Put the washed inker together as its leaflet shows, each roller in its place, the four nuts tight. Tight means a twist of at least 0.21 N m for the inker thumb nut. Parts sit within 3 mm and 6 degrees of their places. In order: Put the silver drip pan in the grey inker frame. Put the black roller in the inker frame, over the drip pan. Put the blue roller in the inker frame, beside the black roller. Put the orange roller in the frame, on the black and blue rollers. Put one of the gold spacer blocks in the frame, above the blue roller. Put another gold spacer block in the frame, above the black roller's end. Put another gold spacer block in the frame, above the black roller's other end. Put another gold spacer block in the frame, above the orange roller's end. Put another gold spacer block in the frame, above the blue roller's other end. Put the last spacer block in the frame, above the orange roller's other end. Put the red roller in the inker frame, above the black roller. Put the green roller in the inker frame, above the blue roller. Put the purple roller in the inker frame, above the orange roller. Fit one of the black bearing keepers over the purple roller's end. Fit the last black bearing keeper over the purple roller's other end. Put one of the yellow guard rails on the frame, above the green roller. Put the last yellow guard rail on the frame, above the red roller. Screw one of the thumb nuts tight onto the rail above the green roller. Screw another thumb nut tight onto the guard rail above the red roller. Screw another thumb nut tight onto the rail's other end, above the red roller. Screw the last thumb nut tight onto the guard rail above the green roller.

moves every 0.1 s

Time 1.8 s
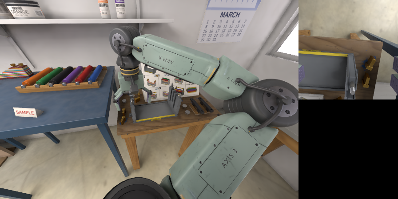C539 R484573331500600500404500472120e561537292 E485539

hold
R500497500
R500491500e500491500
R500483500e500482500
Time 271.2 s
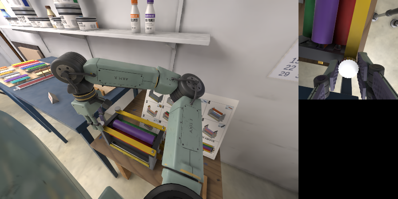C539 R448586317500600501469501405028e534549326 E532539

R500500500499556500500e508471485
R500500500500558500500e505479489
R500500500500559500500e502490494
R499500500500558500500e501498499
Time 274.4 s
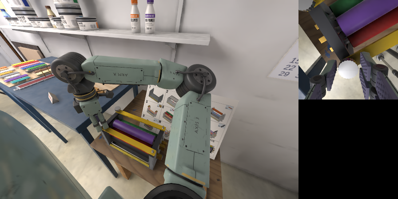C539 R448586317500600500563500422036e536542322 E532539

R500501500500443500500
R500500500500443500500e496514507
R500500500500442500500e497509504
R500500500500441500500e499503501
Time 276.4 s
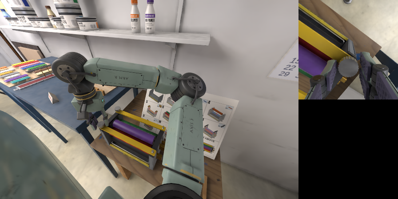C539 R448586317500600500404500471036e534549326 E532539

R500500500500442500500e499500500
R500500500500442500500e499502501
R500500500500442500500e497509504
R500500500500445500500e498504502
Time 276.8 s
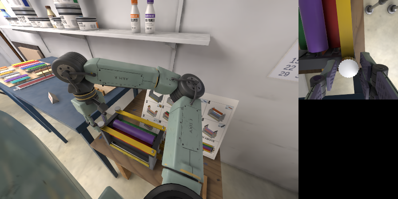C539 R448586317500600500459500409036e534551327 E532539

R500500500500466500500
R500500500501488500500
hold
hold
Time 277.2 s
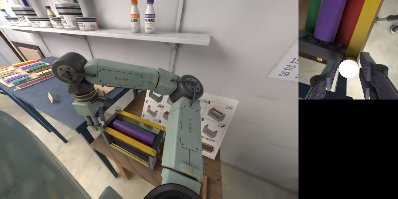C539 R448587317500600500489500401036e534552327 E532539

R500500499500503500464
R500500499500509500500
R500500500500528500500e505484493
R500500500499547500500
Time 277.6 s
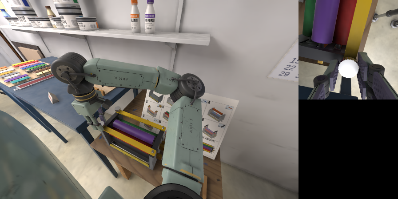C539 R448587317500600501471500404028e534549325 E532539

R500500500499557500500
R500500500500559500500e504484491
R500500500500559500500e503490494
R500500500500558500500e501496498
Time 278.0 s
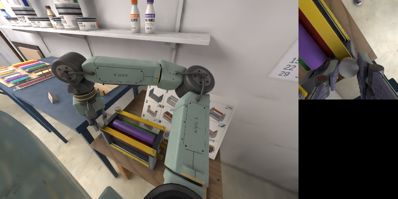C539 R448587317500600500409500459028e537541321 E532539

R500500500500559500500e500501501
R500500500500558500500e500502501
R500500500500560500500e500500500
R500500500500559500500e499502501
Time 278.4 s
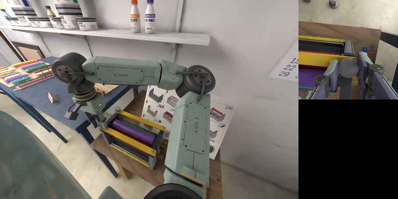C539 R448587317500600500410500544028e537541321 E532539

R500500500500558500500e500498499
R500500501500558500500e500497498
R500500501500559500500e498502501
R500500501500558500500e499502501
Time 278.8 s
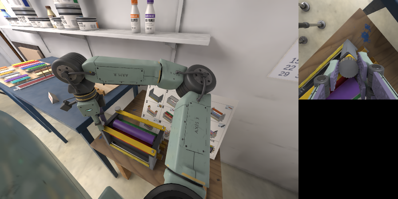C539 R448587317500600500475500597028e537541322 E532539

R500500501500559500500e500499500
R500500501500558500500e499502501
R500500501500558500500e499503501
R500500501500558500500e500498499
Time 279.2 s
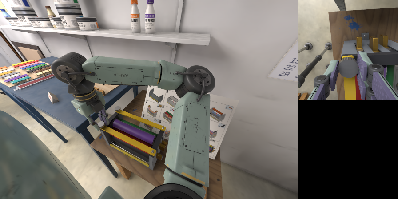C539 R448587317500600500548500587028e537541322 E532539

R500500501500559500500e500498499
R500500501500559500500e500498499
R501500501500558500500e501499499
R501500501500558500500e500503502
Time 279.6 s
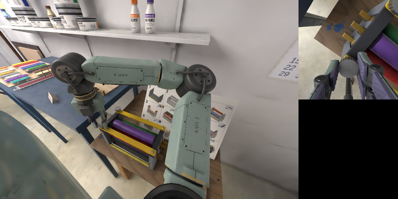C539 R448587316500600500598500520028e537540321 E532539

R501500501500559500500e500504502
R501500501500558500500e500499499
R501500500500559500500e502489493
R501500500500555500500e502493496
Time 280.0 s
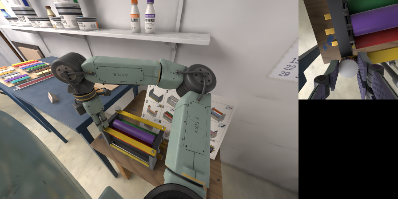C539 R448587317500600500571500430028e537539320 E532539

R501500500500534500500
R501500500500513500500
hold
hold
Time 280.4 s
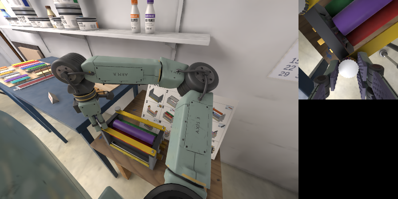C539 R448587317500600500547500412028e537538320 E532539

R501500500500497500510
R501500500500491500508e499507504
R501500500500473500500
R500500500500455500500e493524513
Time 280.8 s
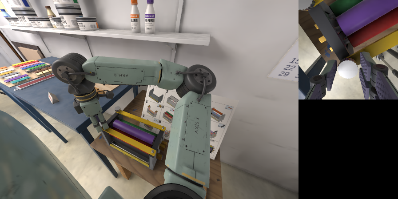C539 R448587317500600500563500422036e537542322 E532539

R500500500500447500500
R500500500500445500500
R500500500500445500500e496508504
R500500500500445500500e500498499
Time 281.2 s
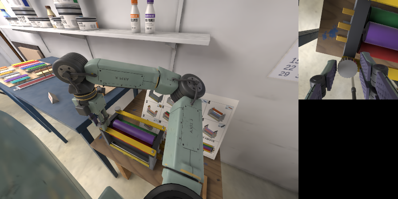C539 R448587317500600500600500490036e534550326 E532539

R500500500501445500500e499500500
R500500500501446500500e500499500
R500500501500444500500e499500500
R500500501500445500500e500498499
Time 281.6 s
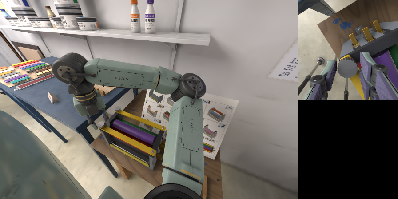C539 R448587317500600500575500566036e535550326 E532539

R500500500500445500500e500498499
R500500500500445500500e499502501
R500500500500445500500e500498499
R499500500500445500500e500499500
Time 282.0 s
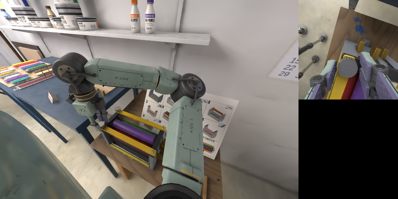C539 R448587317500600500513500599036e535549326 E532539

R500500500500445500500e499499500
R500500500500446500500e500498499
R500500500500445500500e499500500
R500500500500444500500e500498499
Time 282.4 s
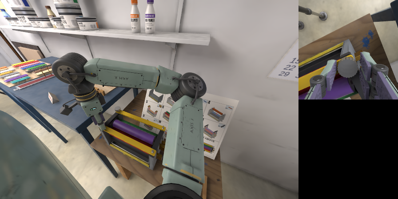C539 R448587317500600500430500572036e534549326 E532539

R500500500500444500500
R500500500500446500500e499502501
R499500500500445500500e499500500
R500500500500448500500e501496498
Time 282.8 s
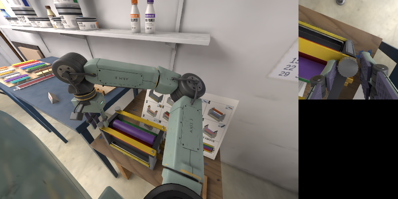C539 R448587317500600500400500497036e534550326 E532539

R500500499500468500500
hold
R500500500
R500500500500500500500
hold
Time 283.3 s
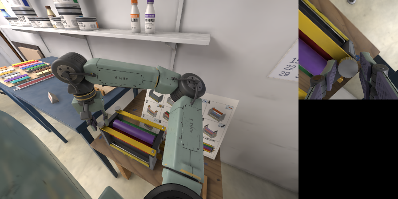C539 R448587317500600500405500469036e534549326 E532539

R500500500500500500464
R500500500500503500500
R500500500500509500500
R500500500500527500500
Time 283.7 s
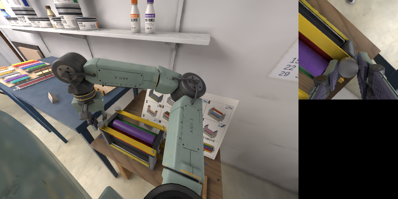C539 R448587317500600500404500472029e535549325 E532539

R500500500500545500500
R500500500500555500500
R500500500500555500500e503487493
R500500500500555500500e500498499
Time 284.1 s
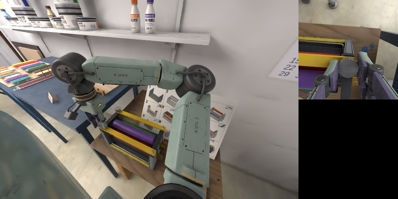C539 R448587317500600500411500545028e537541321 E532539

R500500501500556500500e500498499
R500500501500556500500e500499500
R500500501500556500500e499504502
R500500501500557500500e500500500
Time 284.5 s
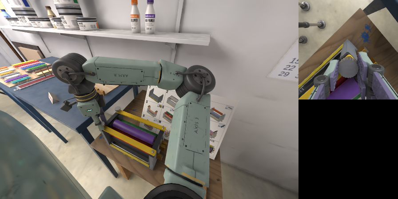C539 R448587317500600500474500597028e537541322 E532539

R500500501500555500500e500500500
R500500501500556500500e500498499
R500500501500554500500e500500500
R500500501500545500500e500501500
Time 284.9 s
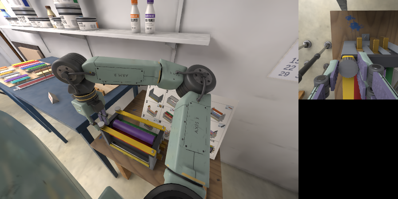C539 R448587317500600500552500585028e537541321 E532539

R500500501500533500500e499506503
R500500501500529500500e499502501
R500500501500528500500
R500500501500527500500e500500500
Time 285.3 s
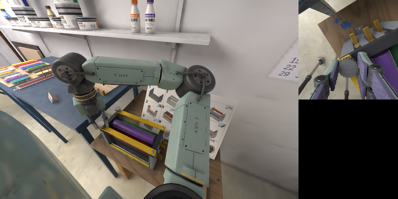C539 R448587317500600500585500553028e537540321 E532539

R500500501500526500500e499505503
R501500501500520500500
R500500500500496500500e500500500
hold
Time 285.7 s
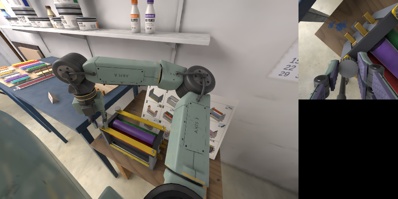C539 R448587317499600500594501535028e537542322 E532539

hold
hold
hold
R500500500500508500500
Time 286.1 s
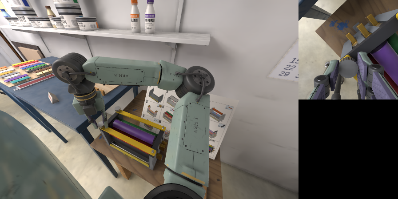C539 R448587317499600500592501539028e537542322 E532539

R500500500500517499500
R500500500501521499500e499501501
R501500500501520499500e498506504
R501500500500513500500
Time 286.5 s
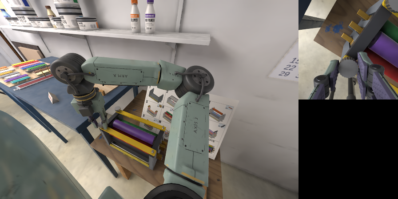C539 R448587316500600500599500515028e536542322 E532539

hold
hold
R501499501500506500500
R501499501500510500500
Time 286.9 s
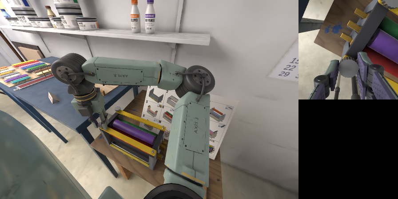C539 R448587316500600500600500506028e537541322 E532539

R501499501500512500500
R501499501500512500500e499502501
R501499501500508500500
hold
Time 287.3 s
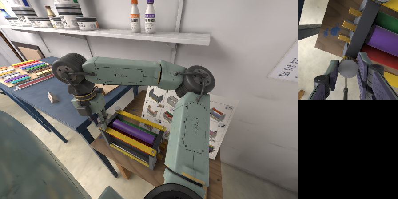C539 R448587317500600500600500493028e537541322 E532539

hold
R501499500501505499500
R500499500501509499500
R500499500500510500500
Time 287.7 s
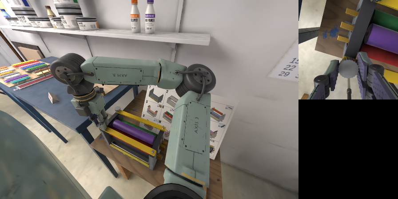C539 R448587317501600501599499485028e536540321 E532539

R500499500500509500500
R500499500500506500500
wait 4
R500499499
hold
hold
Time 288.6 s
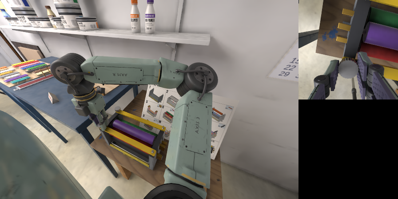C539 R448587317500600500598500479028e537539320 E532539

R500498499500500500516
hold
hold
hold
